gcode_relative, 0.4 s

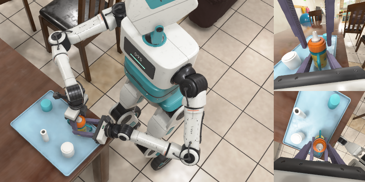R 449 -33 114, 0 0 -100, -89 -46 1, 69. L 453 -41 46, 50 -76 -40, -84 -55 0, 57. Base. Camera 771 626 1571, -38 -37 -85, -78 63 7

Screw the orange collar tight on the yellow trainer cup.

T1 G91 G1 X-0.8 Y-0.3 Z-0.1 A0.2 B-0.3 C46.3 S69.1
T2 G91 G1 X0.0 Y0.0 Z0.0 A0.0 B0.0 C0.0 S45.9
